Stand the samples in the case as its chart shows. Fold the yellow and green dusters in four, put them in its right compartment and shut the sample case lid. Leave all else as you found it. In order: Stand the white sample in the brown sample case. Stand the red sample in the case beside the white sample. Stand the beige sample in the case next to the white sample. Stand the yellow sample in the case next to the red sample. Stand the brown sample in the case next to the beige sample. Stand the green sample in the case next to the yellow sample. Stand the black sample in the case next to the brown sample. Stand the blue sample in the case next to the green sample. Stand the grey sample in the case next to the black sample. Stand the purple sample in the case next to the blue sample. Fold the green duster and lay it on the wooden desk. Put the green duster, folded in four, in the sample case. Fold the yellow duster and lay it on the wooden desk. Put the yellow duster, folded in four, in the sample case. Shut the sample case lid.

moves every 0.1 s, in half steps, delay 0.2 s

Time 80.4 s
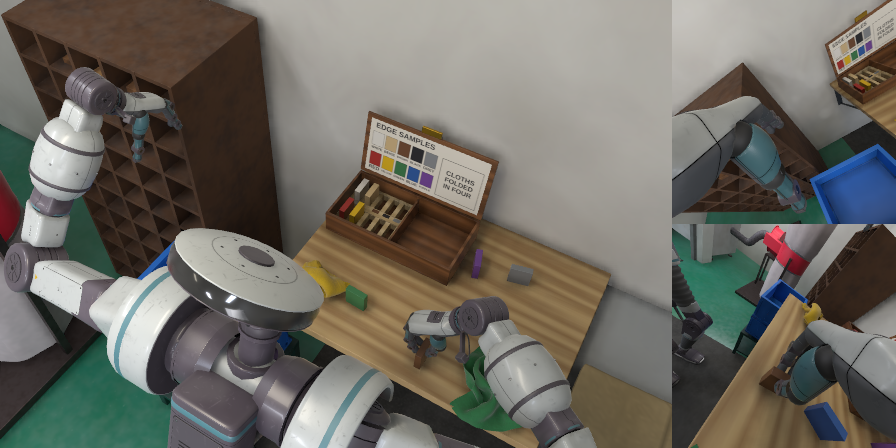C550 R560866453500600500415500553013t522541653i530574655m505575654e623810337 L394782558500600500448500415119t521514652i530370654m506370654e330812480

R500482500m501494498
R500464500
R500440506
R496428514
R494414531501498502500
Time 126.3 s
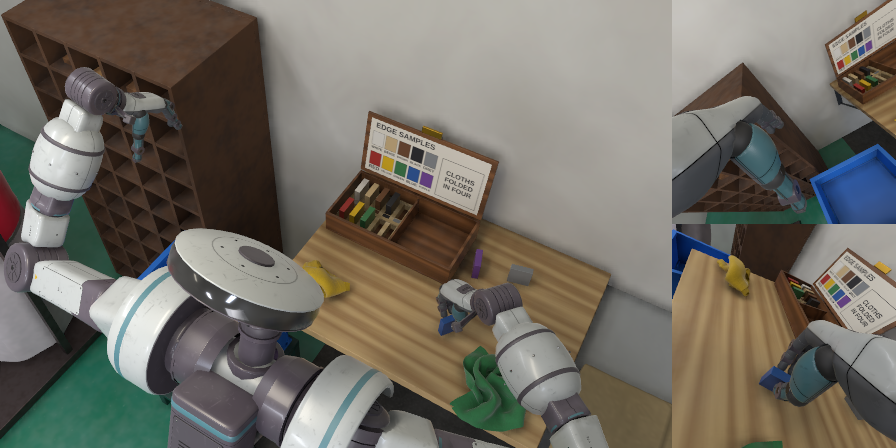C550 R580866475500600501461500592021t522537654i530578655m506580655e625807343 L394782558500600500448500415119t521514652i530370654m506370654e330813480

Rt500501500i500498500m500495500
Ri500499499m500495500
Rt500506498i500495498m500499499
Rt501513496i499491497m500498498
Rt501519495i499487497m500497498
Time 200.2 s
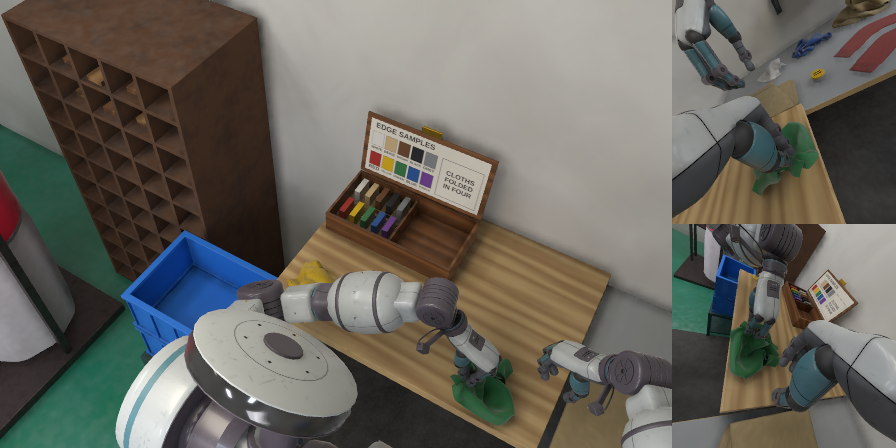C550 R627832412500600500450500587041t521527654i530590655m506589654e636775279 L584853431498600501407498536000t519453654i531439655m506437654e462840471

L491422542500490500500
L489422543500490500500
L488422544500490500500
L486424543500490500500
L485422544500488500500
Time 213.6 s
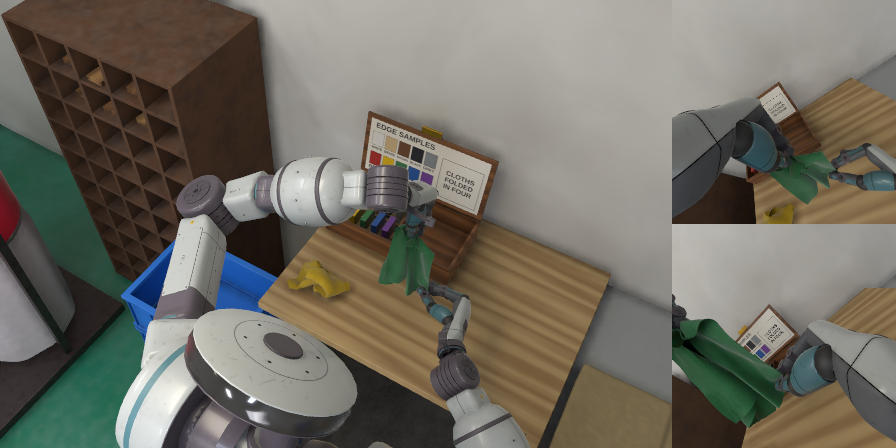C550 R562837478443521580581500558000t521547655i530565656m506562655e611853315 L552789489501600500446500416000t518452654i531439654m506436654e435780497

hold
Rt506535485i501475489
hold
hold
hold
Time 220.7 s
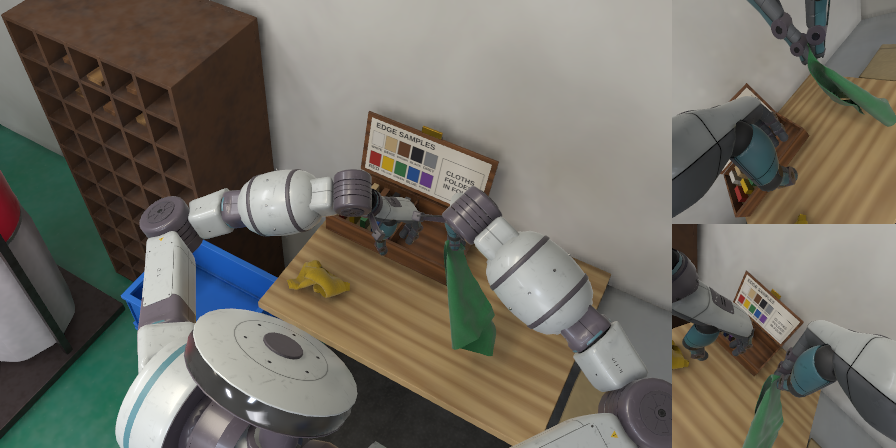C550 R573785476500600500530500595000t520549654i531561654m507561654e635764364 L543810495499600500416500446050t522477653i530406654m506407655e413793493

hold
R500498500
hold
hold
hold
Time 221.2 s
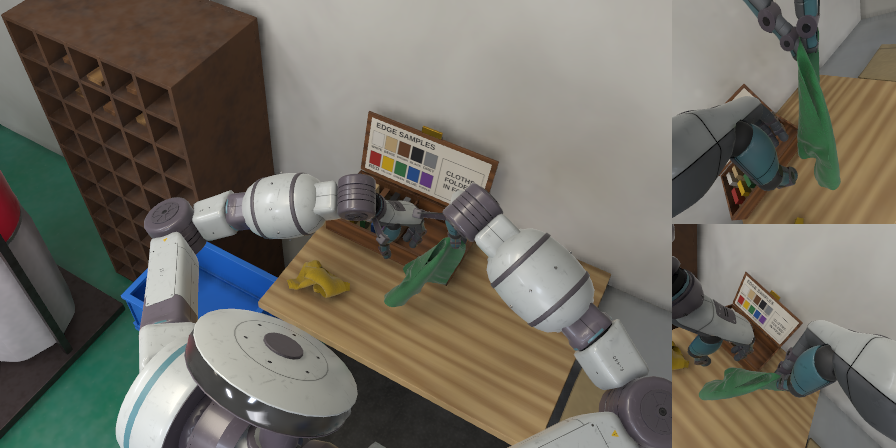C550 R573784476500600500530500595000t520549654i531561654m507561654e635763365 L544811494500600500416500446050t522478653i530406654m506407655e414794493

L494502500498498494500
L488502502495494491500
L480504504490492485500
L477504504487488482500
L470508505484486477500e432518479
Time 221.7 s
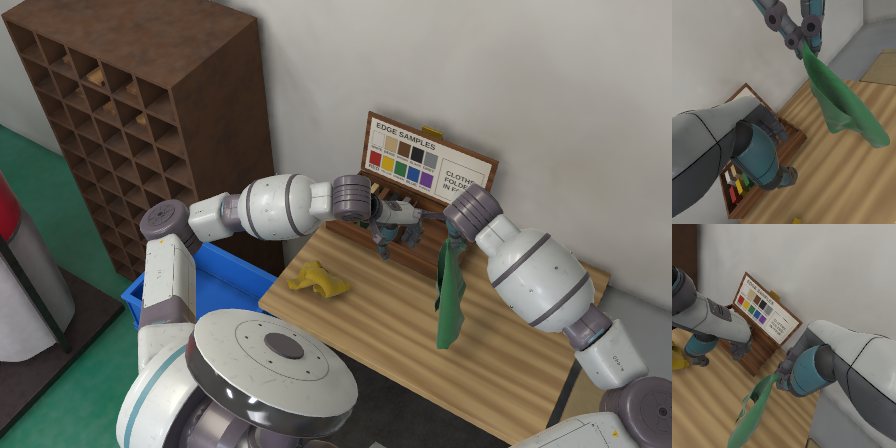C550 R573784476500600500530500595000t520549654i531561654m507561654e635763365 L543811494504600498417502444051t522478653i530406654m506407655e412795492

L469508503482484476500e426518474
L469510503482484473500e422520469
L471510503481484471500
L473516502481484471500
L474516501481484471500
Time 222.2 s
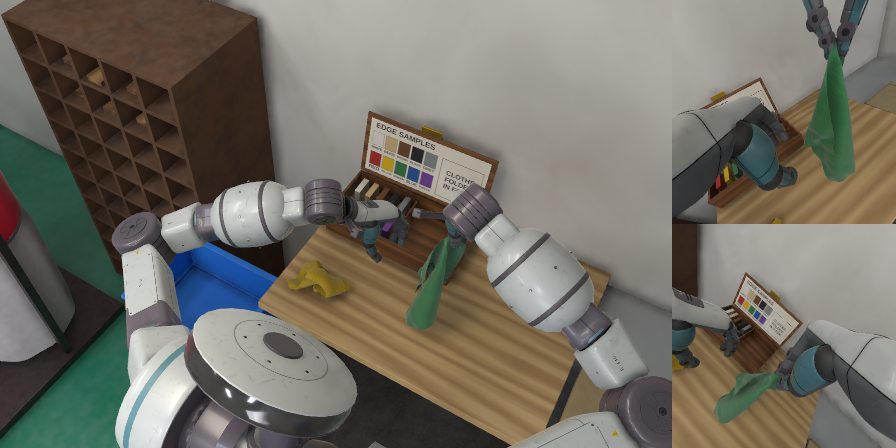C550 R573784476500600500530500595000t520549654i531561654m507561654e635763365 L536813494528595485427511432051t522477653i530406654m506407655e392801485

L477516498482484473500
L477518498481484474500
L482520497480484473500
L482522497481484471500
L485524494481484471500
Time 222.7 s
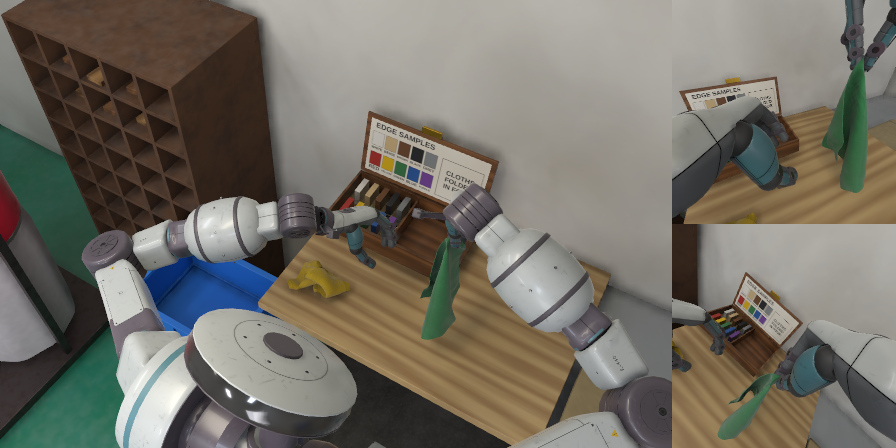C550 R573784476500600500530500595000t520549654i531561654m507561654e635763365 L532817494552582476441514421051t522477653i530406654m506407655e376806476

L486524493482484473500
L489526493482484473500
L491526492482484473500e468526465
L494528490481484471500
L495530488480484473500
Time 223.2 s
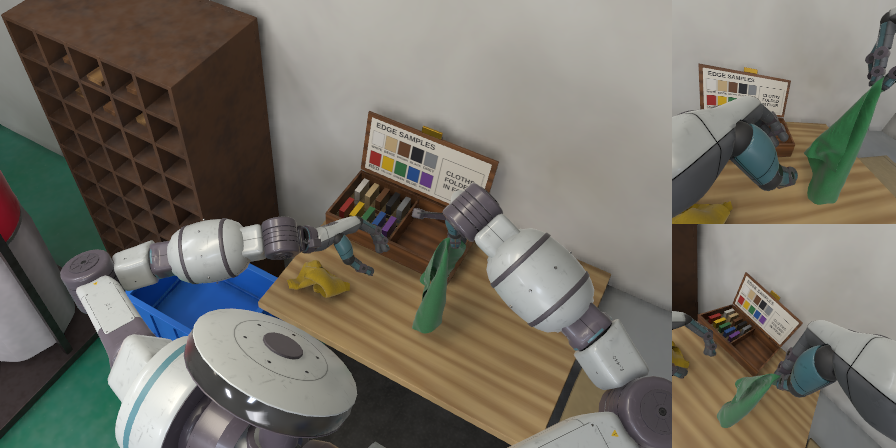C550 R573784476500600500530500595000t520549654i531561654m507561654e635763365 L529822492573564474456514411051t522477653i530406654m506407655e366812467

L498530488481484474500
L500530487482484473500
L501532486482484473500
L501534486482484473500
L503530487484484474500
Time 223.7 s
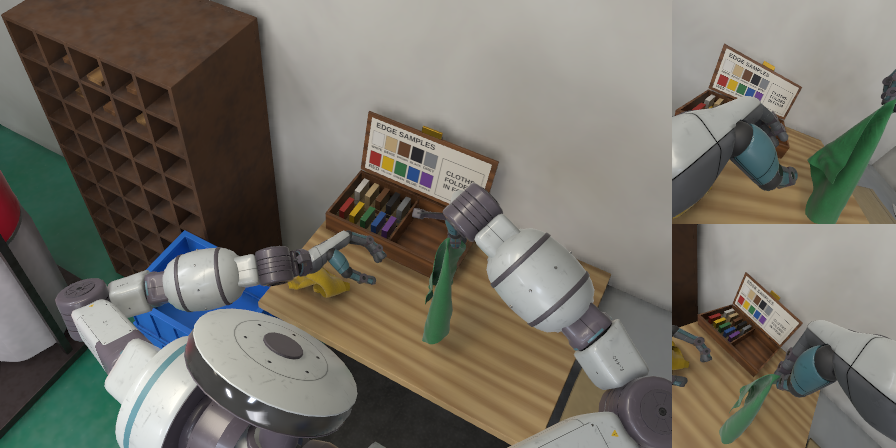C550 R573784476500600500530500595000t520549654i531561654m507561654e635763365 L529828489588540476471508405051t522477653i530406654m506407655e362828454

L501528489485486479500e518590428
L502520490487490482500e516570442
L503514495491492486500e514552454
hold
L500502500
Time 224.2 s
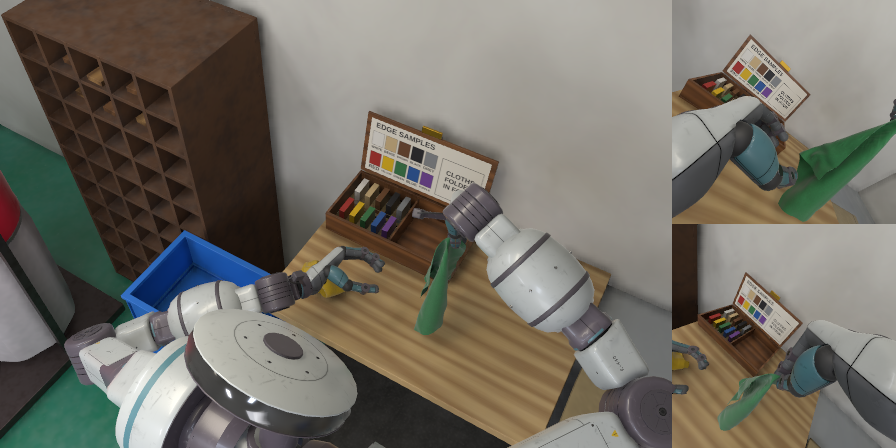C550 R573784476500600500530500595000t520549654i531561654m507561654e635763365 L530833487596522482481500402051t522477653i530406654m506407655e366848439

hold
hold
hold
hold
hold
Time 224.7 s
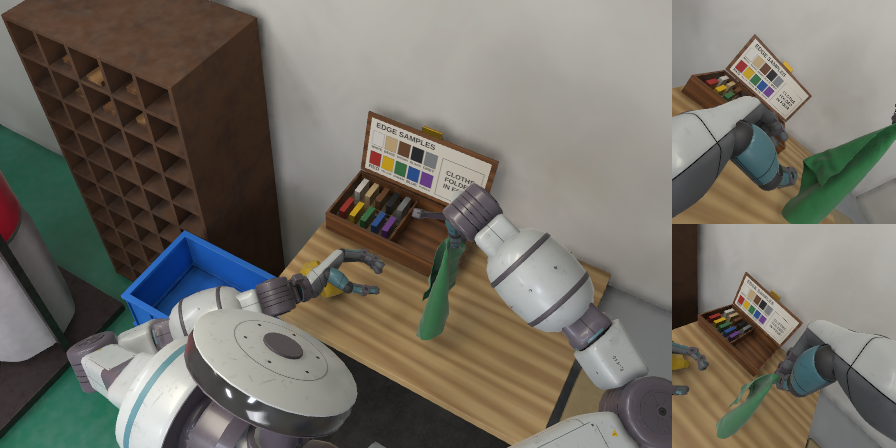C550 R573784476500600500530500595000t520549654i531561654m507561654e635763365 L530834487596521482482500402051t522477653i530406654m506407655e366849438

hold
hold
hold
hold
hold
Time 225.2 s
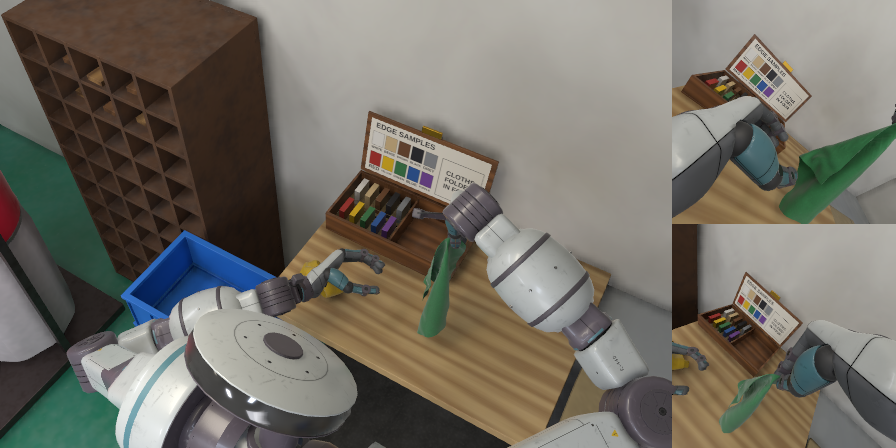C550 R573784476500600500530500595000t520549654i531561654m507561654e635763365 L530834487596521482482500402051t522477653i530406654m506407655e366849438

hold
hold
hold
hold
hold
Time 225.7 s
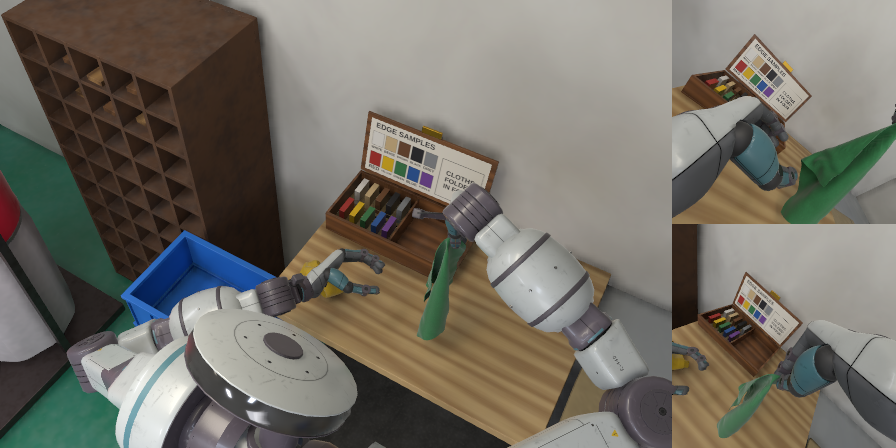C550 R573784476500600500530500595000t520549654i531561654m507561654e635763365 L530834487596521482482500402051t522477653i530406654m506407655e366849438

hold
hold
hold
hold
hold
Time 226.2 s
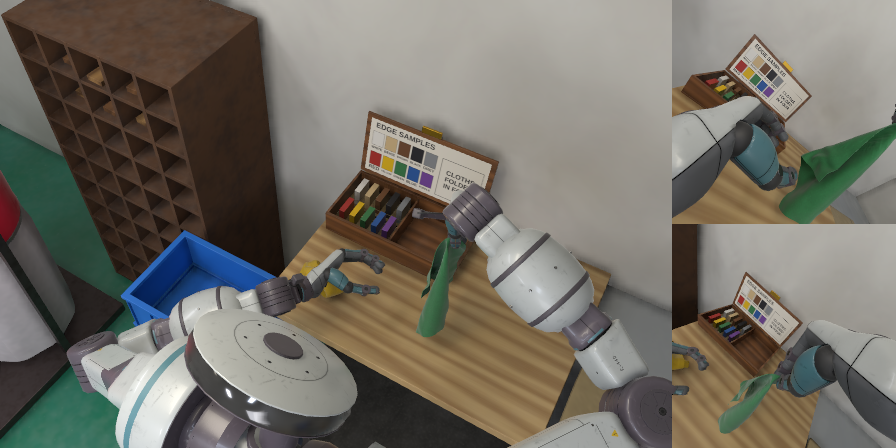C550 R573784476500600500530500595000t520549654i531561654m507561654e635763365 L530834487596521482482500402051t522477653i530406654m506407655e366849438

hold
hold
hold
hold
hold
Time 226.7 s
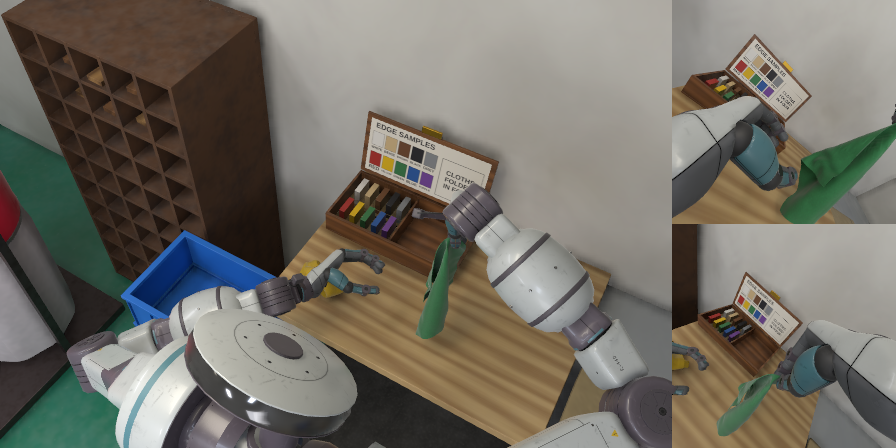C550 R573784476500600500530500595000t520549654i531561654m507561654e635763365 L530834487596521482482500402051t522477653i530406654m506407655e366849438

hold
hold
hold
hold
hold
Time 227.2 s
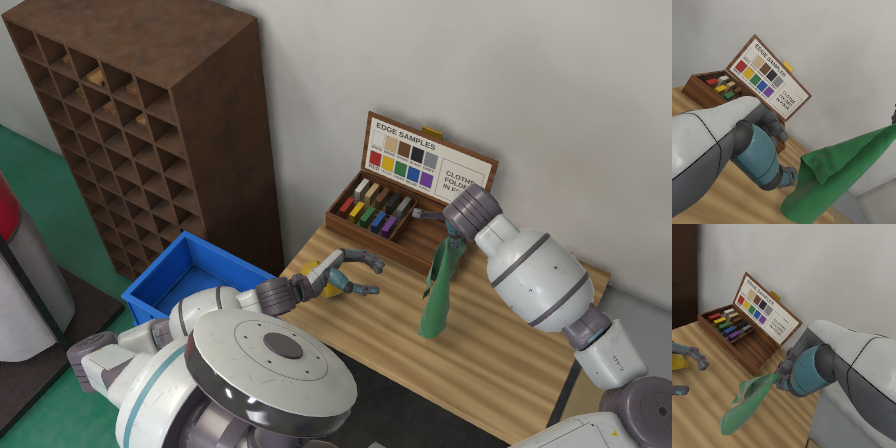C550 R573784476500600500530500595000t520549654i531561654m507561654e635763365 L530834487596521482482500402051t522477653i530406654m506407655e366849438

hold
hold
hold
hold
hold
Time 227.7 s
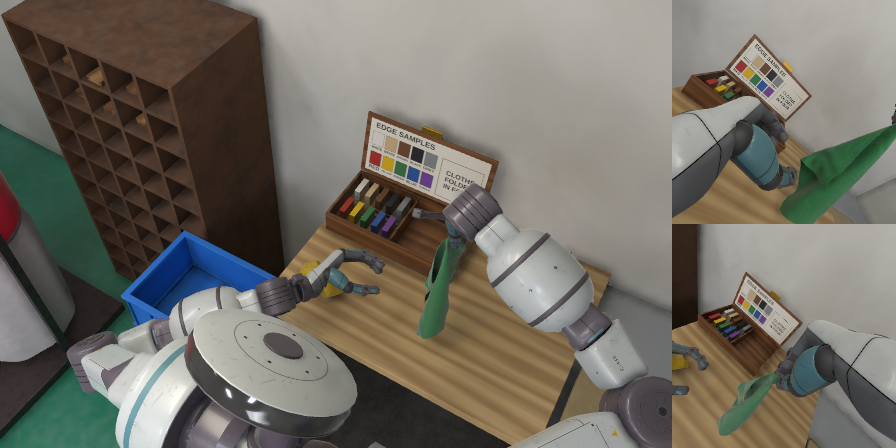C550 R573784476500600500530500595000t520549654i531561654m507561654e635763365 L530834487596521482482500402051t522477653i530406654m506407655e366849438

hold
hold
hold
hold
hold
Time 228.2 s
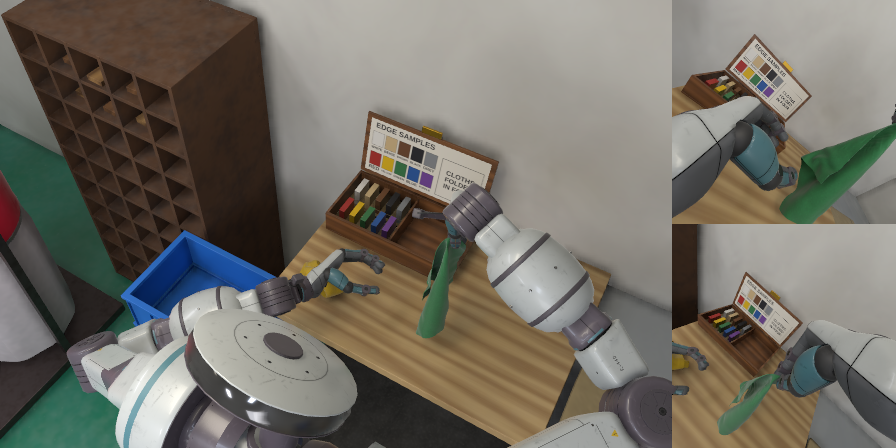C550 R573784476500600500530500595000t520549654i531561654m507561654e635763365 L530834487596521482482500402051t522477653i530406654m506407655e366849438

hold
L502498496500496500500t500497500i500503500m500504500
L505498491500490500500t500495500i500505500m500505500
L506496482500484500500m500505500
L506494479502480499500t500496500i500504500m500504500
L509494474500476497500t500501500i499500500m500501500
L511494473500472497500t500493499i500505499m500503499
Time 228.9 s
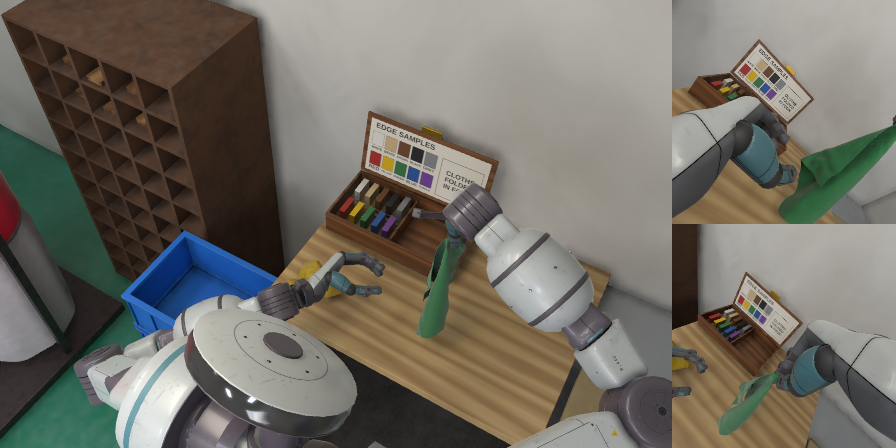C550 R573784476500600500530500595000t520549654i531561654m507561654e635763365 L531833484597521491491500400041t522473653i530411654m506413655e372859429

L512492471499470498500t499500500i500501500m500501500e581584413
L512492471500470500500t500498500m500501500e584574414
L512492471502470499500t501490498i500506499m500503499e590568411
L512494471502472499500t500500501i500500501m500499500e593562406
L512492471502472499500t500501500i500499500e596554406
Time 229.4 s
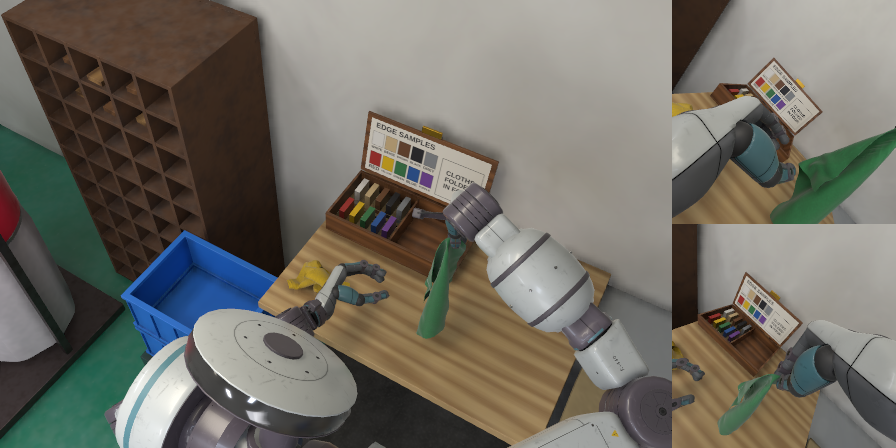C550 R573783476500600500530500595000t520549654i531561654m507561654e635763365 L533831479597519513513500401036t521470653i530413654m506414654e387875413

L514490473502470499500t499505501i500497501m500498501e599544406
L515494472499470498500e599536409
L515494474499470498500e585526431
L516496476500472500500e572516458
L517496480502472499500e561510480
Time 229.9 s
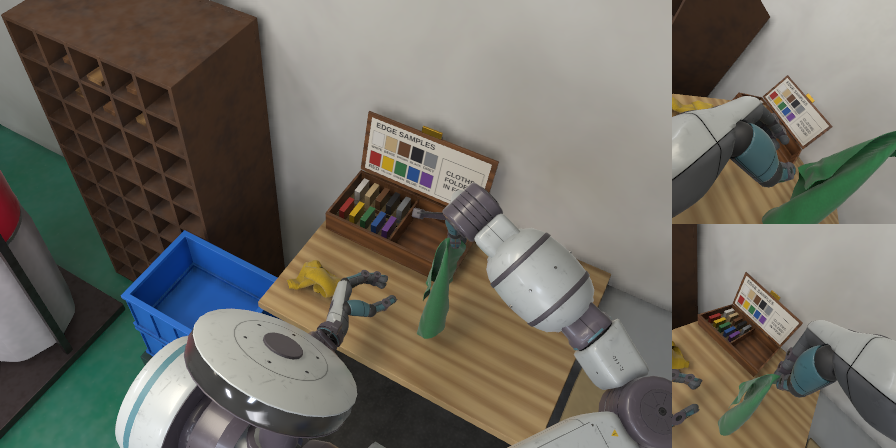C550 R573784476500600500530500595000t520549654i531561654m507561654e635763365 L536829473590518539539500408036t521470653i530414655m506414655e414888387

L519496482502472499500e560508494
L521496485500472500500e558504506
L534498487500480500500e554500527
L546498493500488500500e547496549
L549504503e534494565
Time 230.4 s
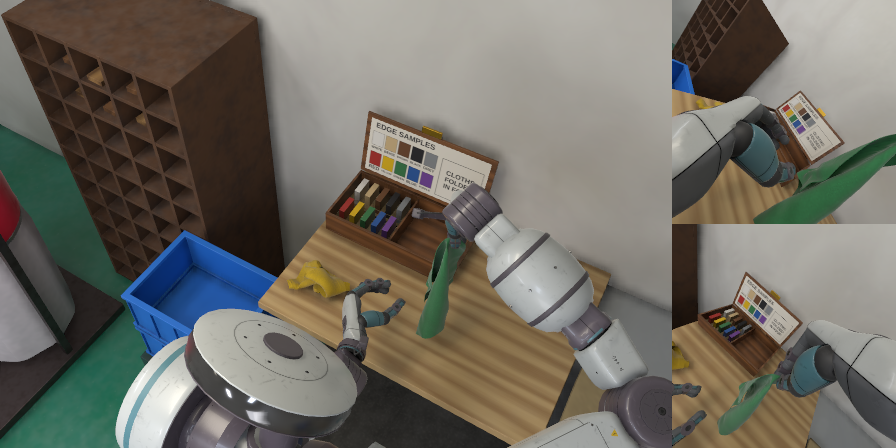C550 R573783476500600500530500595000t520549654i531561654m507561654e635763365 L540828469579517559559500420036t521470653i530414655m506414655e428890386

L544504512e525490573
L536508514500500500500e513490565
L525506511e510492549
L514502504e505494527
hold
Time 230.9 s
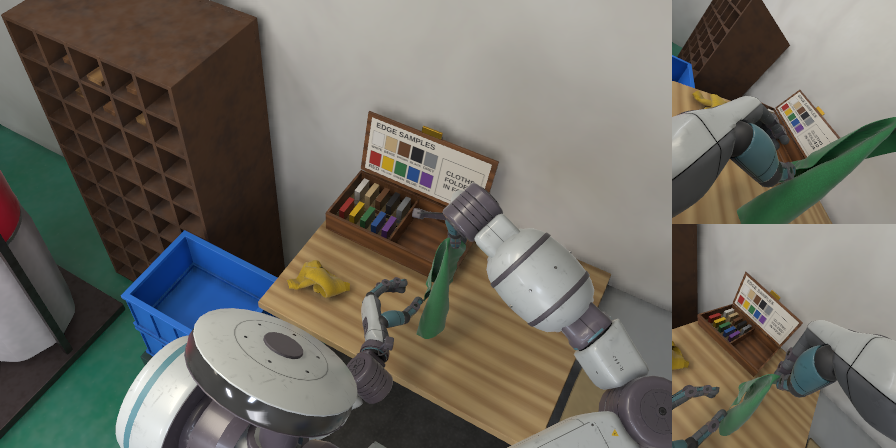C550 R573784476500600500530500595000t520549654i531561654m507561654e635763365 L550829471578517561562500421036t521470653i530414655m506414655e434888401

hold
L500500500
hold
hold
hold
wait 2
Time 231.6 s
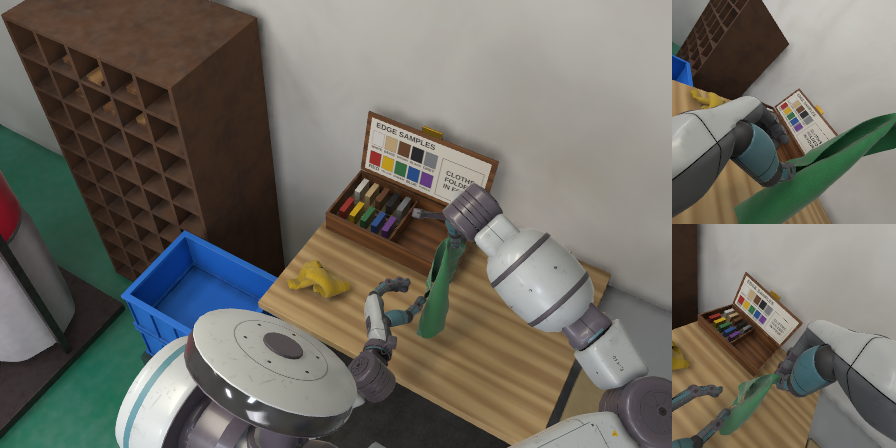C550 R573784476500600500530500595000t520549654i531561654m507561654e635763365 L551829471578517561561500421036t521470653i530414655m506414655e434888402

hold
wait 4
L504500502e500498513
L510502502e502494527
L515502506e505492537
L519504507498502501500e507490539
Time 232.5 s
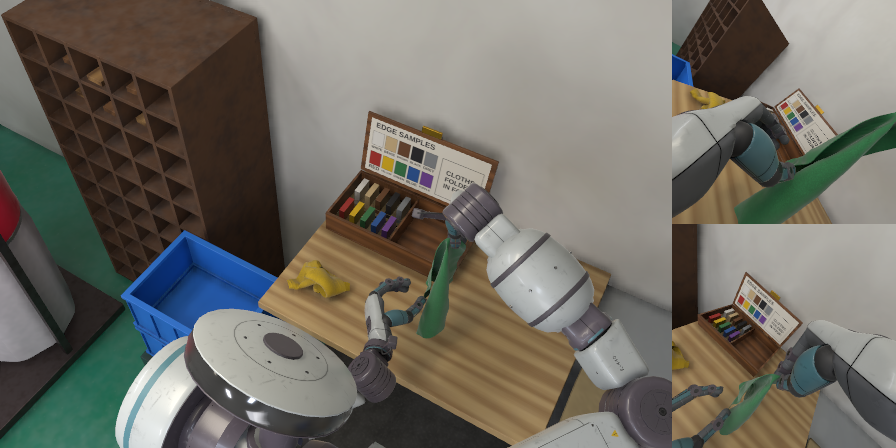C550 R573784476500600500530500595000t520549654i531561654m507561654e635763365 L551830472578517561561500421036t521470653i530414655m506414655e434887405

L522504513e509488539
L524504513e511488541
L523506515e511488541
L519506516e507488539
L513504515e505490527
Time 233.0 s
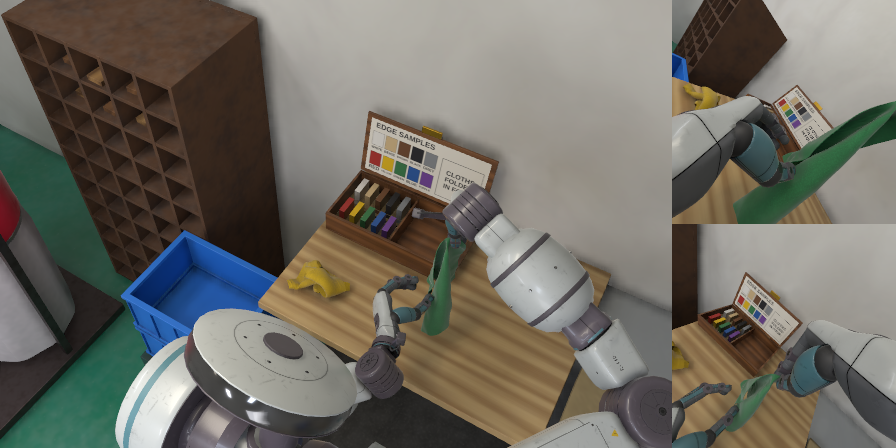C550 R573784476500600500530500595000t520549654i531561654m507561654e635763365 L557831474578517560561500421036t521470653i530414655m506414655e437885414

L508502509
L505502503
hold
hold
hold
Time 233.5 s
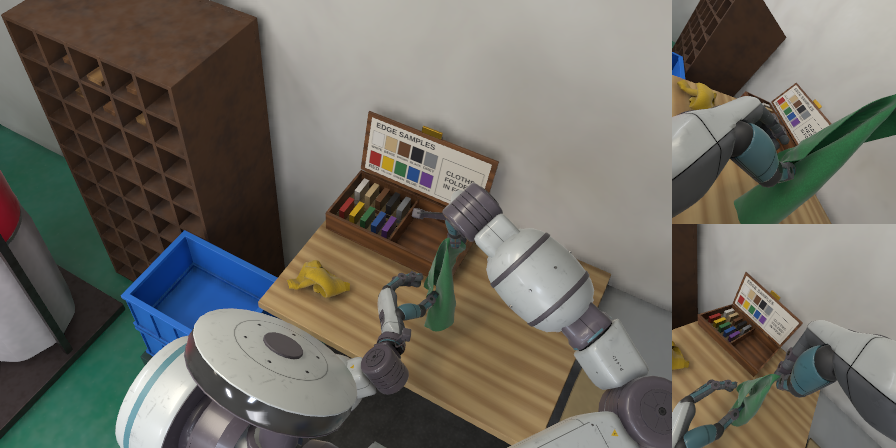C550 R573784476500600500530500595000t520549654i531561654m507561654e635763365 L559831477578518560561500421036t521470653i530414655m506414655e438883418

hold
hold
hold
hold
Lt500496500i500504500m500503500
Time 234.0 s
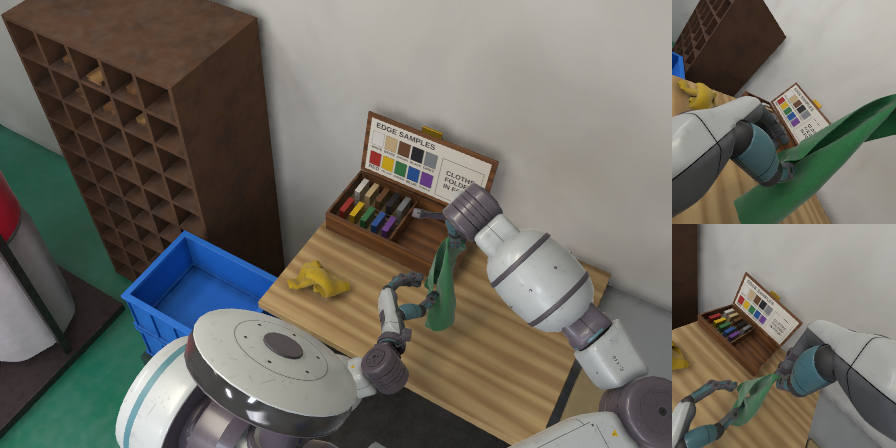C550 R573784476500600500530500595000t520549654i531561654m507561654e635763365 L559831477578518560561500421036t521470653i530414655m506414655e438883418

Lt500495500i500506500m500505500
Lt500495500i500506500m500505500
Lt500496500i500506500m500505500
Lt500496500i500506500m500505500
Lt500496500i500506500m500505500
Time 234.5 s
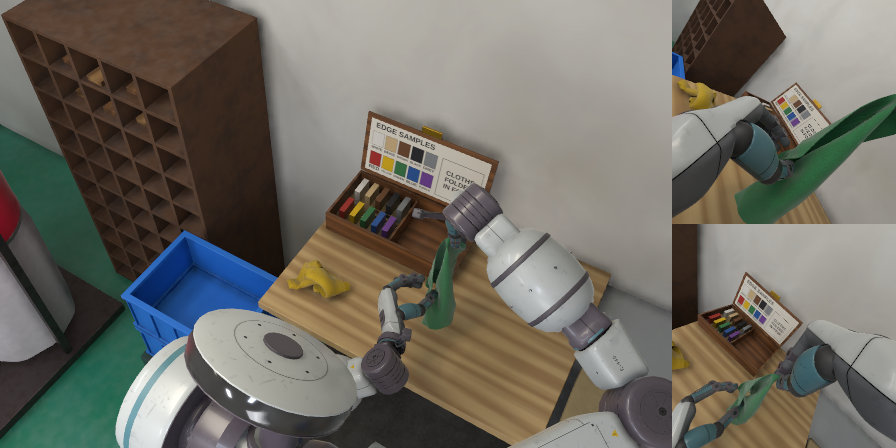C550 R573784476500600500530500595000t520549654i531561654m507561654e635763365 L559831477578518560561500421026t521465653i530420655m506419655e438883418

Lt500496500i500506500m500505500
Lt500496500i500506500m500505500
Lt500496500i500506500m500506500
Lt500496500i500507500m500506500
Lt500496500i500507500m500506500
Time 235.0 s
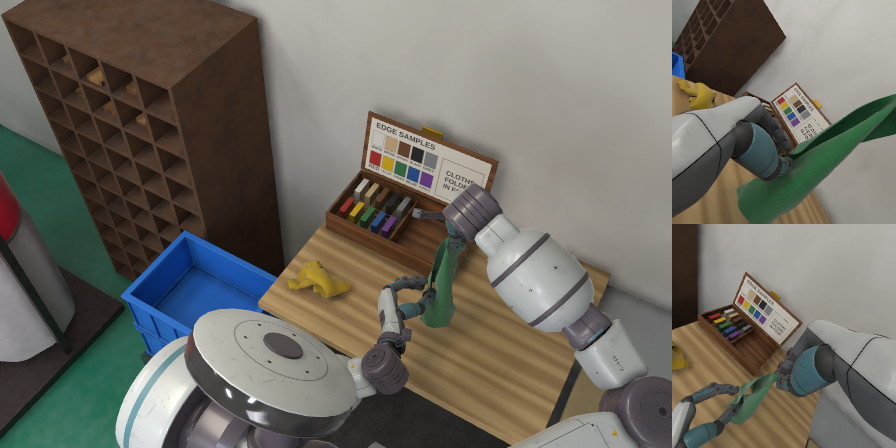C550 R573784476500600500530500595000t520549654i531561654m507561654e635763365 L559831477578518560561500421012t522459653i530429655m506426655e438883418

Lt500496500i500507499m500506500
Lt499496500i500506499m500506500
Lt499495500m500506500
Lt500494500m500505500
Lt500497499i500503499m500501499
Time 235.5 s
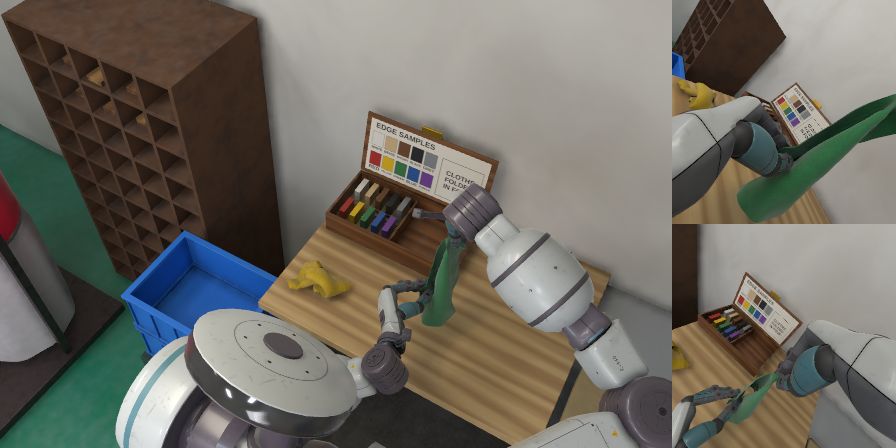C550 R573784476500600500530500595000t520549654i531561654m507561654e635763365 L559831477578518560561500421000t521455654i530437655m506436655e438883418

Lt502486495i499510496m500505497
Lt503474490i499517493m501509495
Lt505464485i498522490m501512494
hold
hold
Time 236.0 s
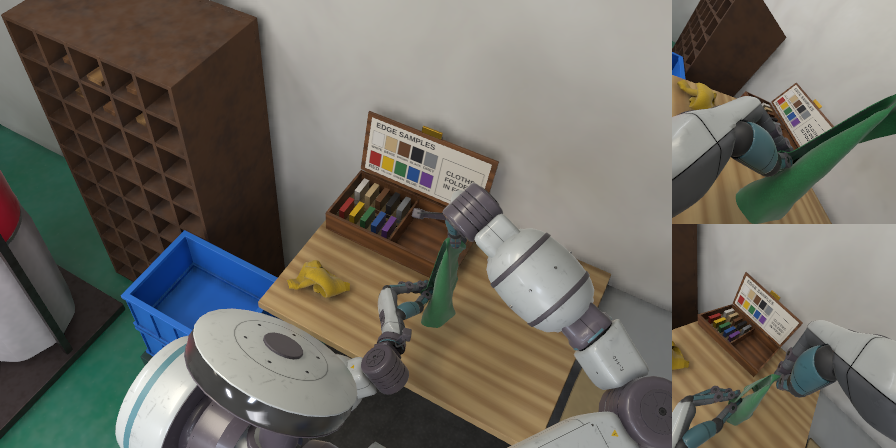C550 R573784476500600500530500595000t520549654i531561654m507561654e635763365 L559831477578518560561500421000t520453653i532442654m506439654e438883418

L500500500t507467486
hold
hold
hold
hold
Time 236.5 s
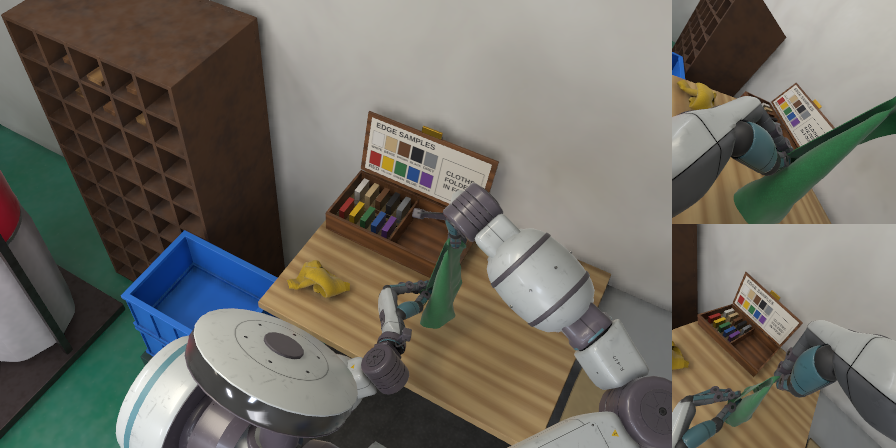C550 R573784476500600500530500595000t520549654i531561654m507561654e635763365 L559831477578518560561500421000t518452653i531442654m505439654e438883418

hold
hold
hold
hold
hold
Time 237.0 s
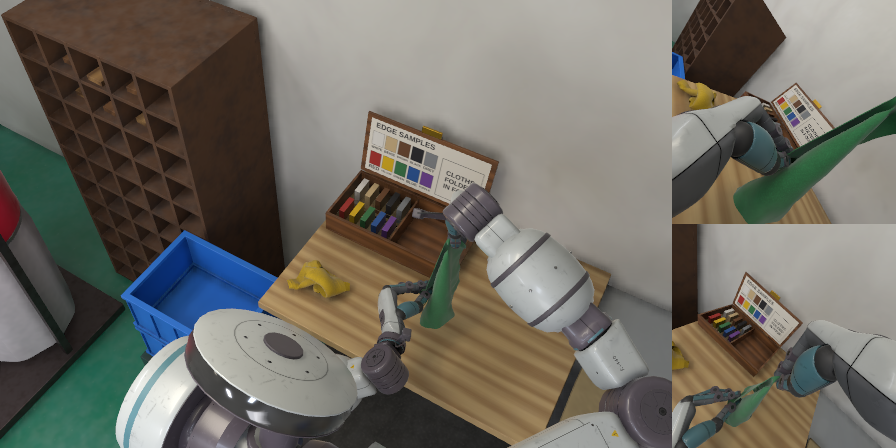C550 R573784476500600500530500595000t520549654i531561654m507561654e635763365 L559831477578518560561500421000t518452653i531442654m505439654e438883418

hold
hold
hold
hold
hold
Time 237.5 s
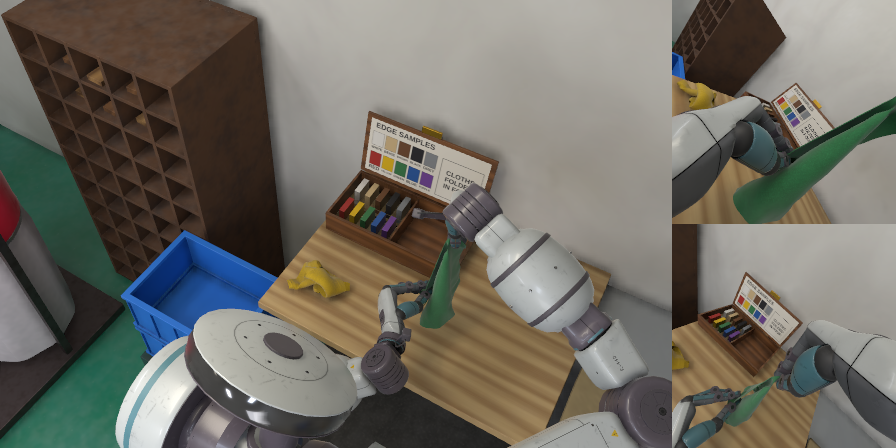C550 R573784476500600500530500595000t520549654i531561654m507561654e635763365 L559831477578518560561500421000t518452653i531442654m505439654e438883418

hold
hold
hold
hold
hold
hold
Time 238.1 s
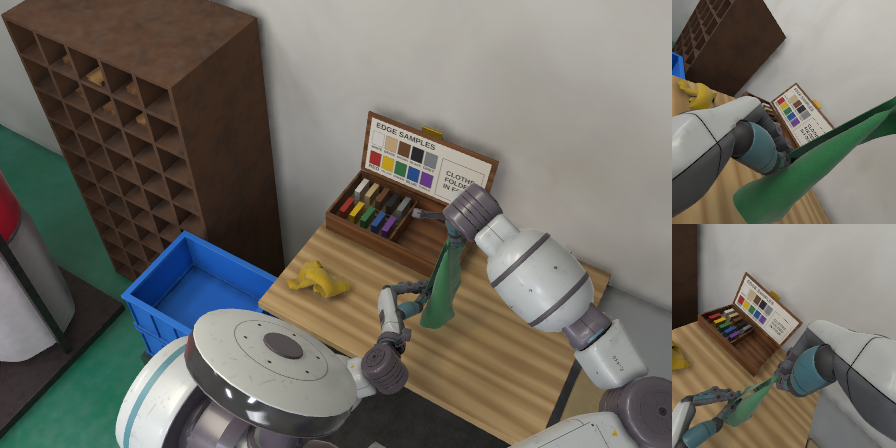C550 R573784476500600500530500595000t520549654i531561654m507561654e635763365 L559831477578518560561500421000t518452653i531442654m505439654e438883418

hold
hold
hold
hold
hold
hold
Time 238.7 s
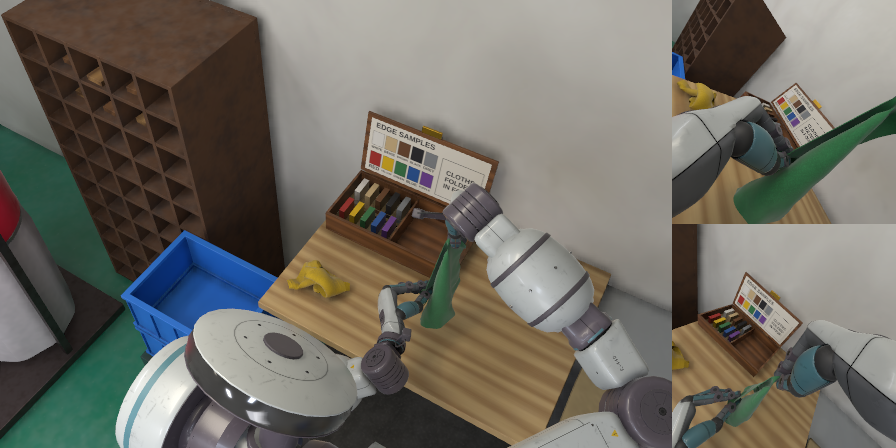C550 R573784476500600500530500595000t520549654i531561654m507561654e635763365 L559831477578518560561500421000t518452653i531442654m505439654e438883418

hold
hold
R503500497 L500498500500502503500
R505500493 L497496500500504506500
R506500492 L496494501502506509500
R509500489 L494492500502510512500
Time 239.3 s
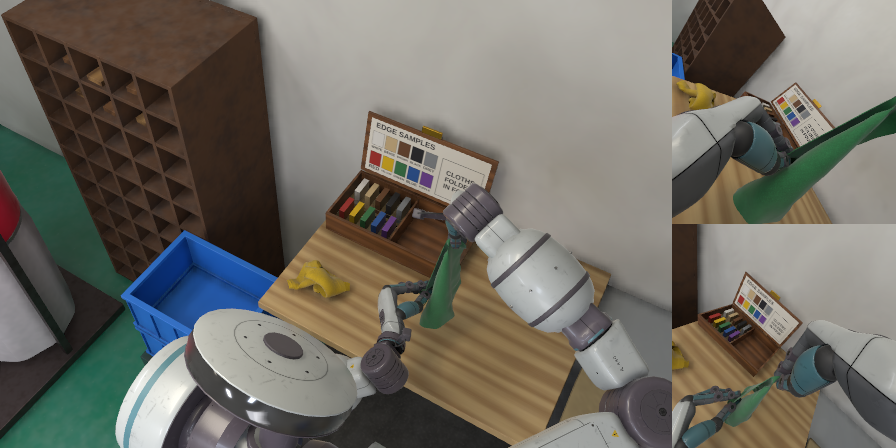C550 R573784475500600500530500595000t520549654i531561654m507561654e635763364 L559831477579519559560501420000t518452653i531442654m505439654e437883419

R511502488 L494490500502512514500
R514502483 L494488500501516517500
R516504481 L494488500502518521500e475480545
R520504478 L493484498502520524500e474474553
R519506476 L493482498502522527500e475472557
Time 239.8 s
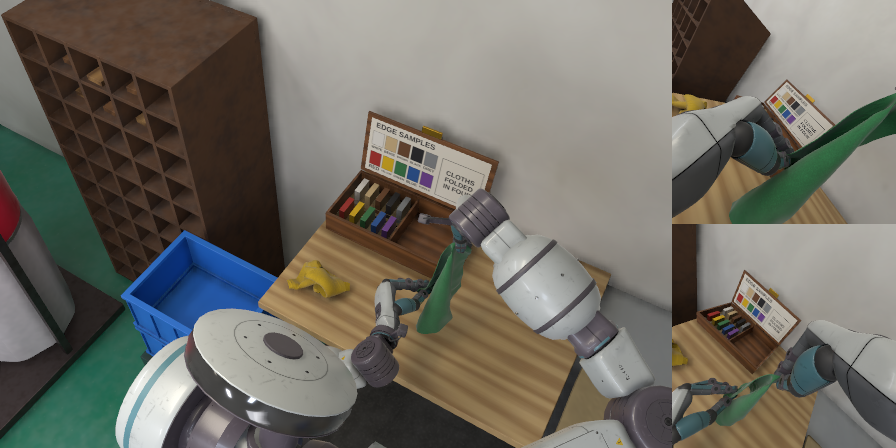C550 R576784472500600500530500595000t520549654i531561654m507561654e637764361 L558829476581527551551508415000t518452653i531442654m505439654e434881423

R522508474 L493482498502522527500e478470558
R522510474 L494482500502522527500
R523510475 L496482498502522527500
R522510476 L497480497502524527500
R522512476 L500482497502524527500
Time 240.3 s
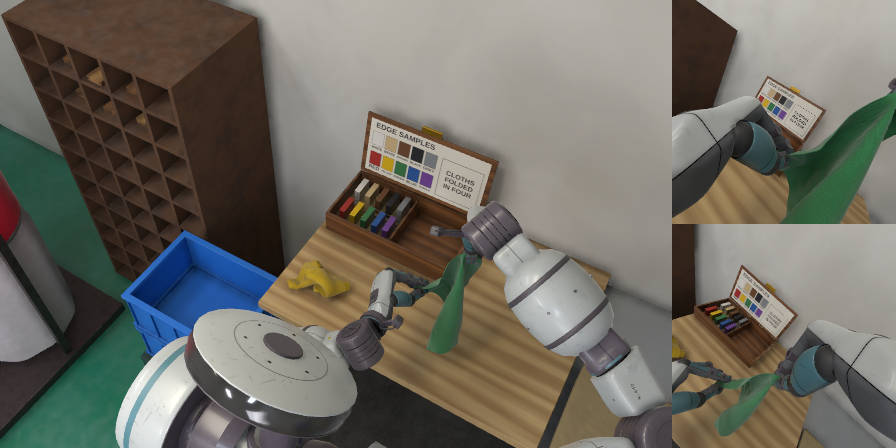C550 R582786465500600500530500595000t520549654i531561654m507561654e640766351 L556825475581547536530521407000t518451653i531442654m504439654e427873440

R521512475 L500482497503522529500
R521514475 L502482496503522529500e501454560
R523514475 L503482495502522527500e503452560
R523516475 L503482495500524528500
R523518475 L505484493500524528500
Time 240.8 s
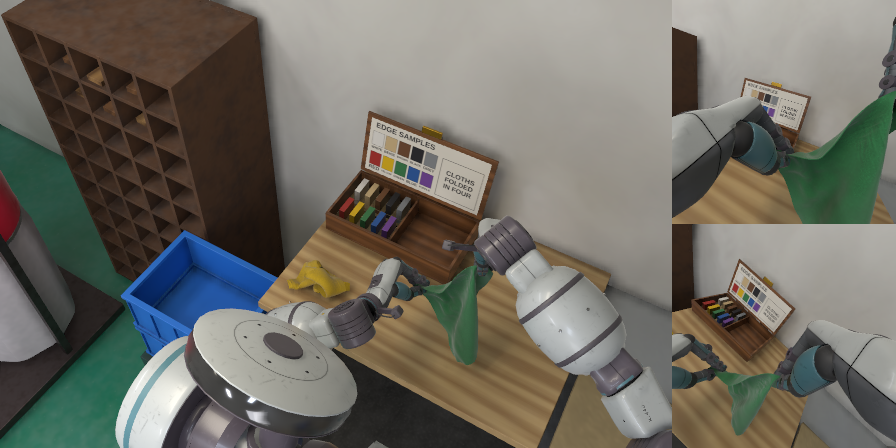C550 R587789459500600500530500595000t520549654i531561654m507561654e642768342 L556822473573565523505528404000t517451653i531442653m504439654e427863454

R521518475 L506482495502524527500
R522518474e507504455 L508484494502522527500
R522520474 L508484494502522527500
R523520475 L509484492502522527500
R522522476 L511484491502524527500
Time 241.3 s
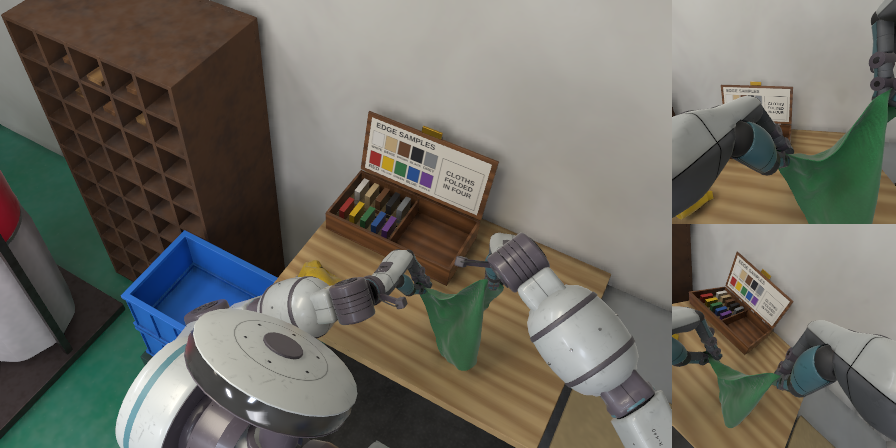C550 R593794453500600500530500595000t520549654i531561654m507561654e643770332 L557819471558581511480527406000t517451653i531442653m504438654e431852466

R522522476 L512484490502524527500
R523522475 L512484490502522527500
R522524474 L512486490503522529500e538448536
R522524474 L514486488503522529500e540448535
R521524475 L517486489500522528500e541450531
